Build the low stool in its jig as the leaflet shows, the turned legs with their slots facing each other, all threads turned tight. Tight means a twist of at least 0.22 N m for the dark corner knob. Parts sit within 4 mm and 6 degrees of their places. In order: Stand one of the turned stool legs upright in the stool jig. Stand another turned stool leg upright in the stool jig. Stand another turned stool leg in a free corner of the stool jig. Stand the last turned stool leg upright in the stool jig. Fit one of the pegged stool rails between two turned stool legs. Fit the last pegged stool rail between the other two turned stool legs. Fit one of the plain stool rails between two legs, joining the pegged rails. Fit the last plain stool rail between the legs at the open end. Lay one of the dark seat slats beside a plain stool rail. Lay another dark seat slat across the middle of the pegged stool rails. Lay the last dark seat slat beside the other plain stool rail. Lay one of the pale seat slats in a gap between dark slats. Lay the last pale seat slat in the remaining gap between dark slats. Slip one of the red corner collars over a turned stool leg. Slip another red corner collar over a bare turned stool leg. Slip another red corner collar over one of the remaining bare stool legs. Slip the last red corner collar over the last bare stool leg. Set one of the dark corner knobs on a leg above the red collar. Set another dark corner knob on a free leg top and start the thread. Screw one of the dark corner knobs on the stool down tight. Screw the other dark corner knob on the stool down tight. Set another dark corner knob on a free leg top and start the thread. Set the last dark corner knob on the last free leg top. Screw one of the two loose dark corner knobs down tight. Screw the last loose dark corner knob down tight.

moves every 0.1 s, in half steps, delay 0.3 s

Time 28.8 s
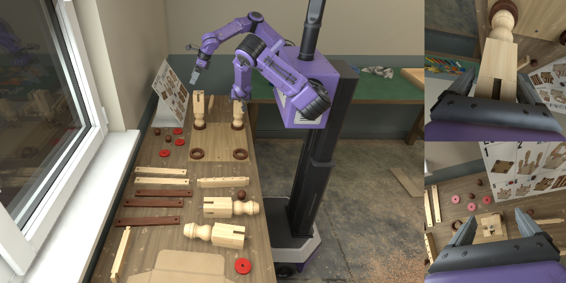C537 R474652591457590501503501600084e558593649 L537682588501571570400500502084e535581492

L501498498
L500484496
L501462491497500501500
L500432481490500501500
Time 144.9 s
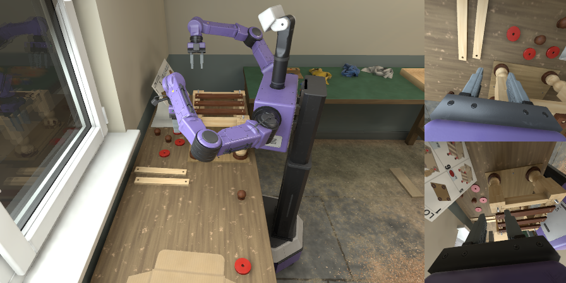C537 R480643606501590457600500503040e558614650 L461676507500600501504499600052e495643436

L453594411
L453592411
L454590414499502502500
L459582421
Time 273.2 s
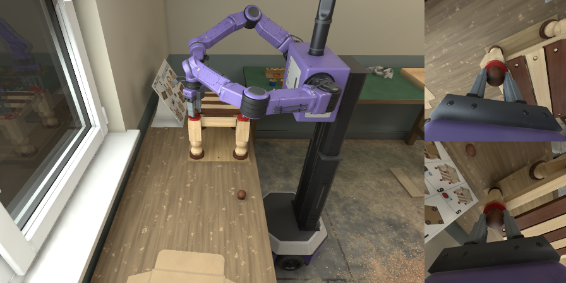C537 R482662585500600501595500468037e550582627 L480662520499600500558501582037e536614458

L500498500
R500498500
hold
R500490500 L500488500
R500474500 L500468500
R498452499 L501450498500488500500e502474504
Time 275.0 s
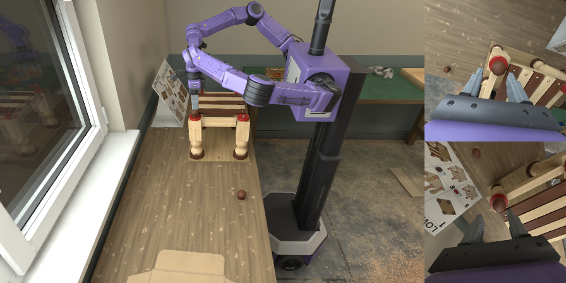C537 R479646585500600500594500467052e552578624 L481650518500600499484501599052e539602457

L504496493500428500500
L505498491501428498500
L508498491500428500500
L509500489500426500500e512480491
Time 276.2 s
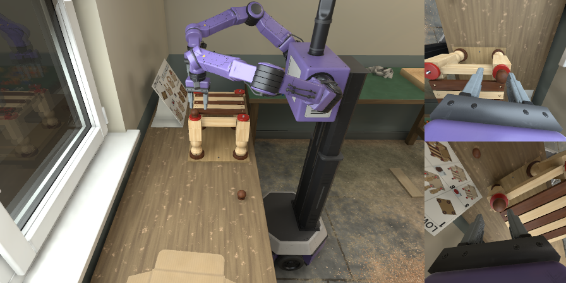C537 R479646585500600500594500467052e552578624 L486650513499600500401500512052e545590454

L529514475500428500500e525480478
L532514475500428500500e525480478
L532514475500426500500
L532514475500426500500
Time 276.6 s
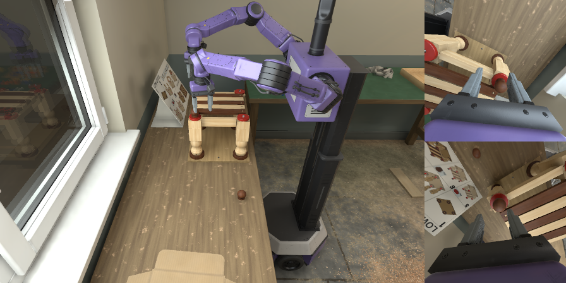C537 R479646585500600500594500467052e552578624 L490652509500600500405500470055e549586450

L532514475500428500500
L530516474501428498500e526482483
L530516474501428498500e526484483
L531518472500428500500e526484483
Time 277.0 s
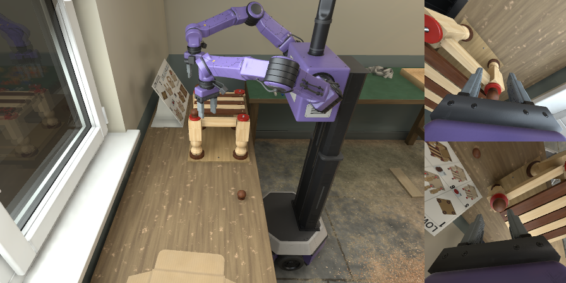C537 R479646585500600500594500467052e552578624 L496655505499600500426499433055e553582446

L533522469500428500500e529482483
L535526465500428500500e529482483
L534530462500428500500e529484483
L534534460500428500503e528486482
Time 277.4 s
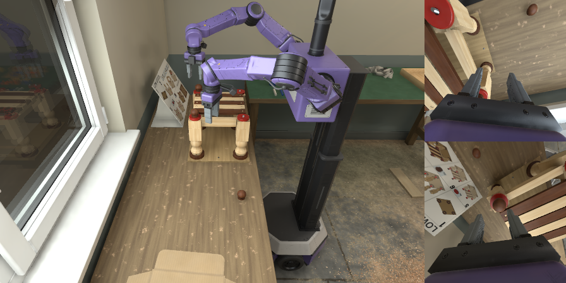C537 R479646585500600500594500467052e552578624 L501657501500600500460500408055e558579443

L533540457500428500500e528490482
L532544454500428500500e526492483
L533548452501426498500e525492485
L533550450500426500500e523494486
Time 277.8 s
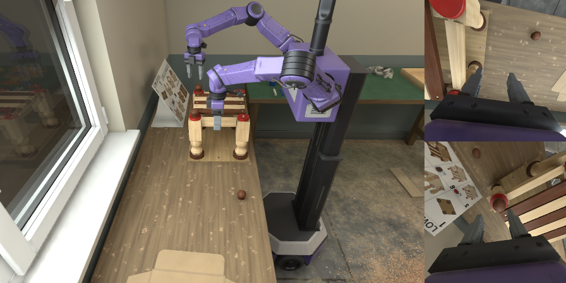C537 R479646585500600500594500467052e552578624 L507662495500600500502500400056e563576440

L534554448500428500500
L532556447500428500500
L529558448500428500500
L528558447498428499500e508496498
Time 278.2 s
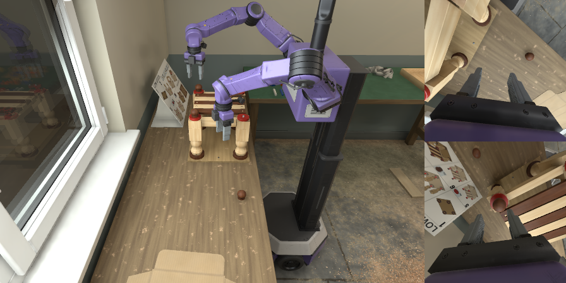C537 R479646585500600500594500467052e552578624 L512670487500600500544500410058e567575438

L528558447498428499500
L529558448500428500500
L529558448500428500500
L529558448500428500500e493498508
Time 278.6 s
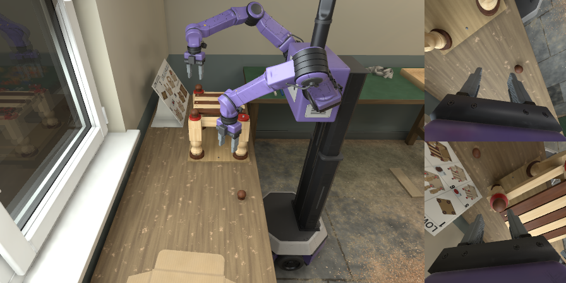C537 R479646585500600500594500467052e552578624 L517680478500600500577500436058e570574437

L529558448500428500500e488500509
L528560447500428500500e485502510
L529562445500428500500e479504515
L529562445500428500500e475508515
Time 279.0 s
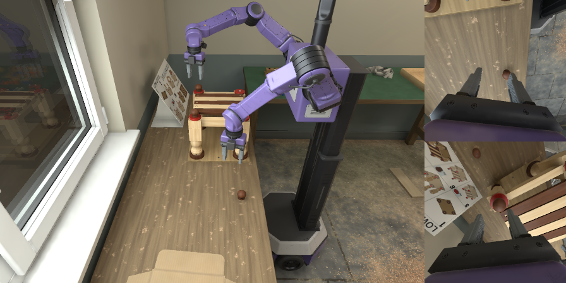C537 R479646585500600500594500467052e552578624 L522690469500600500596500474058e570573438

L530562443500430500500
L527556448498438499500e463510527
L524546456498450499500e463508534
L516532470499468502500e471504529
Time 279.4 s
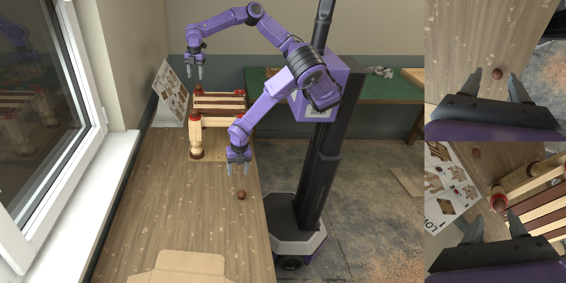C537 R479646585500600500594500467052e552578624 L527701460500600501599499516058e566574439

L509516485499482502500
hold
hold
hold
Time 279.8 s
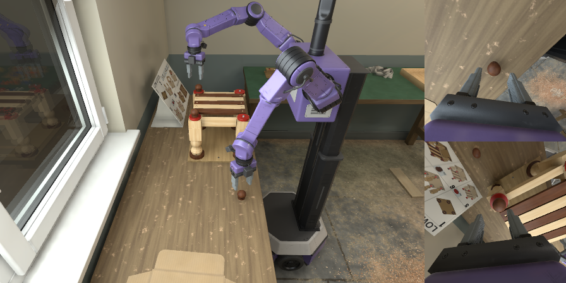C537 R479646585500600500594500467052e552578624 L531709452501600501589499546058e561576443

L500500500
L500502500
L498516499500502500500
L497532498
L497548498500502500500
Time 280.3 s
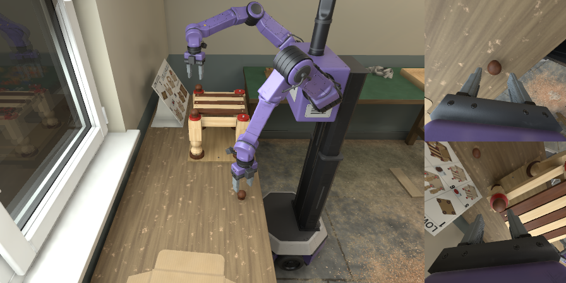C537 R479646585500600500594500467052e552578624 L532710451500600500587500549058e560576445

L496554500
L497554501
L500546500
L500530500
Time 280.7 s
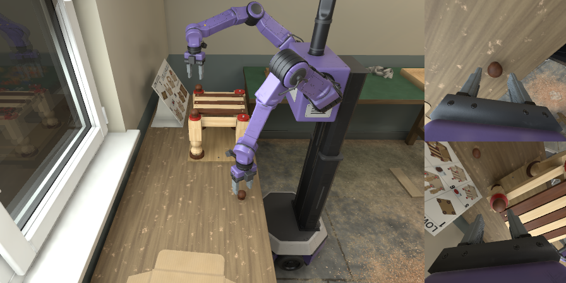C537 R479646585500600500594500467052e552578624 L531714451500600500588500548058e556579445

hold
hold
L500500500500500500465
hold
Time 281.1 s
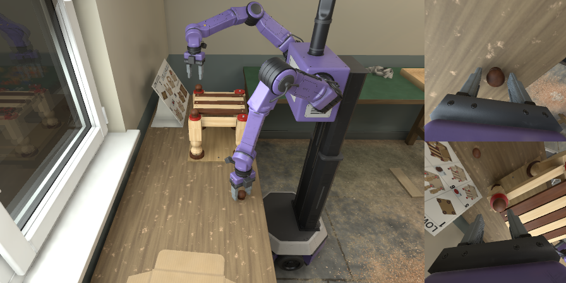C537 R478646585500600500594500467052e552578624 L531723451500600500588500548058e550586448

hold
hold
hold
hold
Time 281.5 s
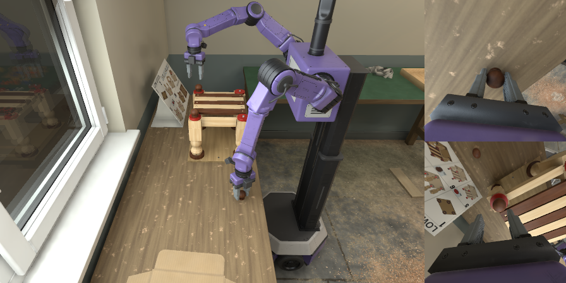C537 R479646585500600500594500467052e552578624 L531723451500600500588500548037e550586448

R497508517500492500500 L500486500
R493520535500482500500 L500468500
R488538563500468500500 L502444501e542456481
R484550584500456500500 L503428502500504500500e557446476
R484562596500446500500 L515428502500514500500e560446478
R487572602500442500503 L526440504500522500500e555454482
